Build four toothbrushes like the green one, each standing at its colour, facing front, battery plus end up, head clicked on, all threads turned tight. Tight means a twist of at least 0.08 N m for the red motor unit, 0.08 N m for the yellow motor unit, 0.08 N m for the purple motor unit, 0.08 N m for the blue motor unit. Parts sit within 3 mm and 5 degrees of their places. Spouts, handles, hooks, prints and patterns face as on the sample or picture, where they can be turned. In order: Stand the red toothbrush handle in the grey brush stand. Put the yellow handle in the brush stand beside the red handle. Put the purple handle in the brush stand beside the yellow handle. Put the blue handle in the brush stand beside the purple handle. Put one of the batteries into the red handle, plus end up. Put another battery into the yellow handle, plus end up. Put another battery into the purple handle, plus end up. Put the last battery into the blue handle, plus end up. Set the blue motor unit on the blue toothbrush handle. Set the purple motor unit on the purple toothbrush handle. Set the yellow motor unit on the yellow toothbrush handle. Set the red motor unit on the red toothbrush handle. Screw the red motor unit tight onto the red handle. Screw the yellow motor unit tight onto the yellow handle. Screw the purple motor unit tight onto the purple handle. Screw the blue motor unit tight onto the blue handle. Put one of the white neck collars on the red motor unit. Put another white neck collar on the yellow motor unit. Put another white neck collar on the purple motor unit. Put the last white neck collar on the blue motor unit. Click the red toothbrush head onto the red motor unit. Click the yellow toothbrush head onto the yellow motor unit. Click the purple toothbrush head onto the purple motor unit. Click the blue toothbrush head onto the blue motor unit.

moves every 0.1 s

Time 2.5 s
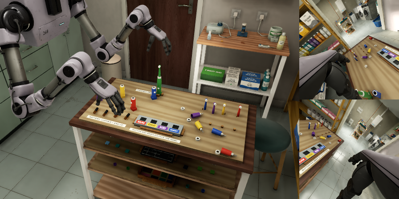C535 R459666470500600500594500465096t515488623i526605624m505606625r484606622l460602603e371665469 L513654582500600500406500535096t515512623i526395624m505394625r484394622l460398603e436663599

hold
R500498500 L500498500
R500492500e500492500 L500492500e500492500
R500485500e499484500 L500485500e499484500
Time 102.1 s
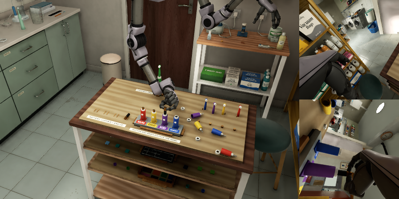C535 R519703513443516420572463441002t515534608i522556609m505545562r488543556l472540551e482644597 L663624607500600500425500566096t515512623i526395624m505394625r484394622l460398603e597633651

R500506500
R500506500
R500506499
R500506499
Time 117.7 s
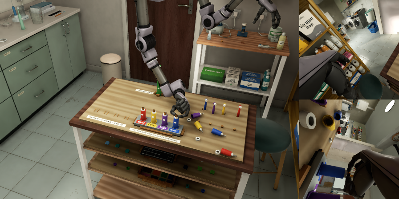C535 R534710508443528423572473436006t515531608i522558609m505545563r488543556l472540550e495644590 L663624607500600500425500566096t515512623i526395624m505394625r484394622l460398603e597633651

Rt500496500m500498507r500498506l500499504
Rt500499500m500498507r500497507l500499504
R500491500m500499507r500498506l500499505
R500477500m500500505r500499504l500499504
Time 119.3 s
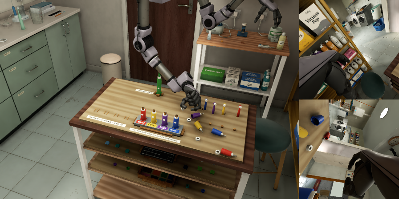C535 R551695501451528417579473445012t516528608i523565609m505543574r489540566l473538559e493644590 L668624614500600500418500557096t515512623i526395624m505394625r484394622l460398603e598633651

R501500499 B534478569
B534478571
B533479568
B527482556
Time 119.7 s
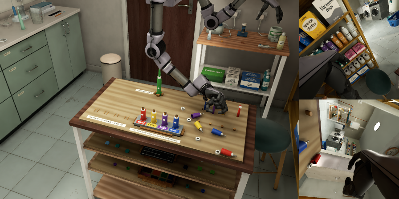C535 R583695495468528409588473461012t516528608i523565609m505543574r489540566l473538559e508644570 L675624628500600500409500540096t515512623i526395624m505394625r484394622l460398603e599633650

B520486542
B511492524
hold
hold
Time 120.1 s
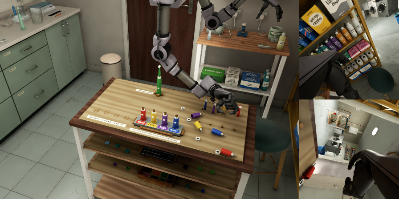C535 R593695494474528408590473466012t516528608i523565609m505543574r489540566l473538559e516644562 L677624633500600500406500535096t515512623i526395624m505394625r484394622l460398603e600633650

hold
hold
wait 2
Rt500500501i500501502
Rt500494508i501508510
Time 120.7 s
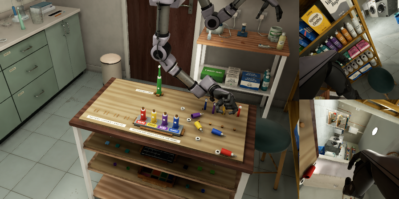C535 R592695494474528408590473466012t515527609i523566611m505543574r489540566l473538559e516644563 L677624633500600500406500535096t515512623i526395624m505394625r484394622l460398603e600633650

Rt499481515i502523516
Rt500472515i503531513
Rt500469507i502525505
Ri502516499
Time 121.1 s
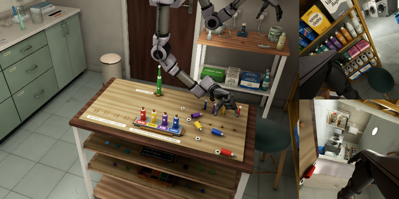C535 R592695494474528408590473466062t515494625i525600626m505543574r489540566l473538559e516644563 L677624633500600500406500535096t515512623i526395624m505394625r484394622l460398603e600633650

Rt500489498
hold
hold
R499502501504497501500t500506501i500498500
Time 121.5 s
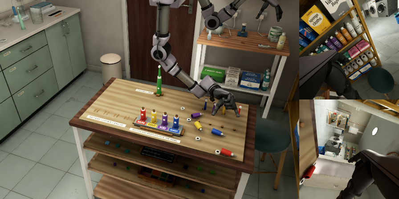C535 R592695494474529408590473466070t515488623i526603625m505543574r489540566l473538559e516644563 L677624633500600500406500535096t515512623i526395624m505394625r484394622l460398603e600633650

R498504502508494503500t500510501i499495500
R497506502511492505500t500512501i499493500
R498507502513490506500t500511500i499494499
R498508502515489506500t500510500
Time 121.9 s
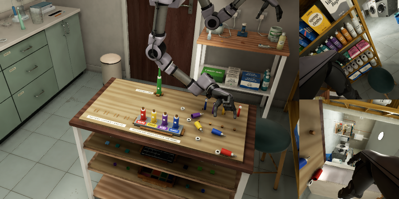C535 R592698495483542411595485474050t515503624i525592626m505543574r489540566l473538559e509643563 L677624633500600500406500535096t515512623i526395624m505394625r484394622l460398603e600633650

R497508503515488506500t500510500i500495499
R497508503515488506500t500511500i499492500
R497507502515489506500t500511500i499490500
R498507502515489506500t500503500i499490500
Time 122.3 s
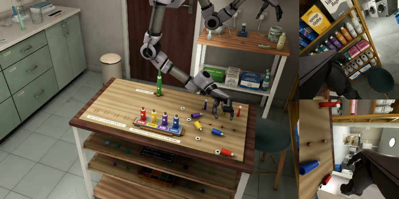C535 R591702496492560420599498488032t515516624i524582626m505543574r489540566l473538559e502642563 L677624633500600500406500535096t515512623i526395624m505394625r484394622l460398603e600633650

R498507502515489506500t500501500i499491500
R497508501515489506500t500501500i500496500
R498508501515489506500t500501500i500497500
R498509501515489506500t500503500i500498500
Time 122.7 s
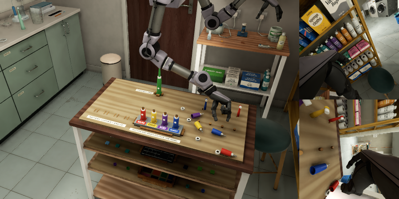C535 R590706497498575434600506505028t515516624i523576626m505543574r489540566l473538559e501642563 L677624633500600500406500535096t515512623i526395624m505394625r484394622l460398603e600633650

R499509502515489507500t500505499i499491498m500500499r500500499l500500499
R499509502515489507500t500501500i500499500m500501500r500501500l500499500
R499509503515488507500r500500501l500500501
R498509502515488506500m500500501r500500501l500500501
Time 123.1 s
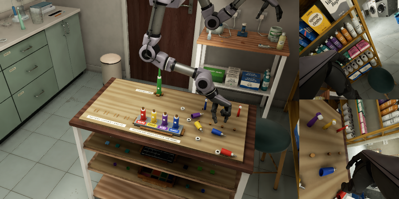C535 R590710499500587450596513523026t515518624i523574626m505544574r489540566l473537560e501642556 L677624633500600500406500535096t515512623i526395624m505394625r484394622l460398603e600633650

R499509501516489506500
R499509501516489506500
R499509501516489506500
R499510501516489507500
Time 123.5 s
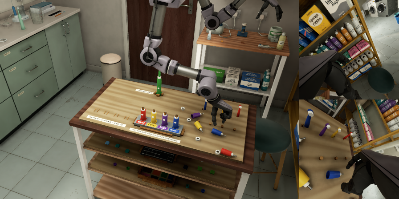C535 R589714500499595470590514541026t515518624i523574626m505544575r489540566l473537560e502641543 L677624633500600500406500535096t515512623i526395624m505394625r484394622l460398603e600633650

R499510500516489507500
R500510500516489507500
R499510500516489506500
R500509500515489506500
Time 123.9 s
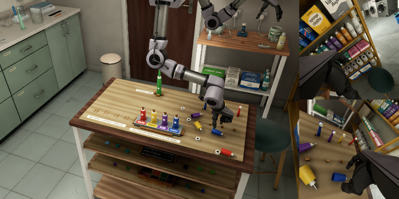C535 R589718501493599491581511558026t515518624i523574626m505544575r489540566l473537560e510640531 L677624633500600500406500535096t515512623i526395624m505394625r484394622l460398603e600633650

R499510500515489506500
R500509500513490506500
R500507500511492505500
R501504500507495503500
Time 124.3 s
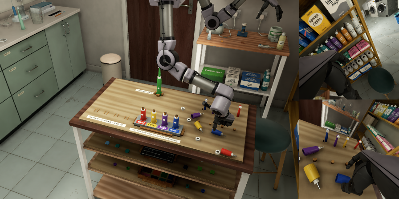C535 R589721502486599507572505569026t515518624i523574626m505544575r489540566l473537560e522638524 L677624633500600500406500535096t515512623i526395624m505394625r484394622l460398603e600633650

R500502500504498502500
R500501500
hold
hold
hold
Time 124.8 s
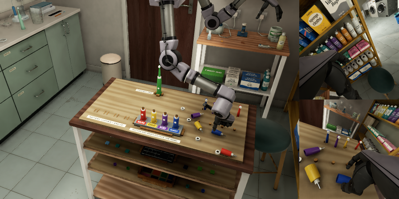C535 R589722502485598509571504570026t515518624i523574626m505544575r489540566l473537560e525637523 L677624633500600500406500535096t515512623i526395624m505394625r484394622l460398603e600633650

R499508500500499499500
R499515499t500503500i500497500
R500518499t500506500i499494500
R501516499t500509500i499491500
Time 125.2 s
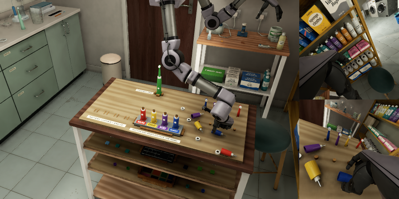C535 R588727501486599509571504570022t515520624i523571626m505544575r489540566l473537560e529637523 L677624633500600500406500535096t515512623i526395624m505394625r484394622l460398603e600633650

R500512501t500510500
R499508501t500506500i499494500
R500505500t500500499i500497499
Rt501508497i499489496m500500498r500500498l500500498
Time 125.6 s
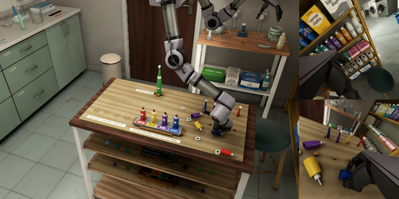C535 R588730502486599509571504570013t515526625i522565626m505544575r489540566l473537560e532637523 L677624633500600500406500535096t515512623i526395624m505394625r484394622l460398603e600633650

Rt502519494i499480492m500500497r500500497l500500497
Rt503526491i498476490m500500497r500500497
Rt503525492i498477491m500500497r500500497l500500497
Rm500500497r500500497
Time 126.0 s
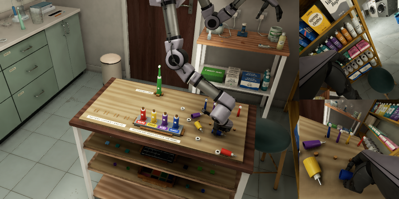C535 R588731502486599509571504570011t513528623i522563625m505544571r489540563l473537557e533637523 L677624633500600500406500535096t515512623i526395624m505394625r484394622l460398603e600633650

Rt505524492m500500497r500500497l500500498
Rm500500497r500500497l500500498
R500499500
R500491500i498477490m500500497r500501497l500501498
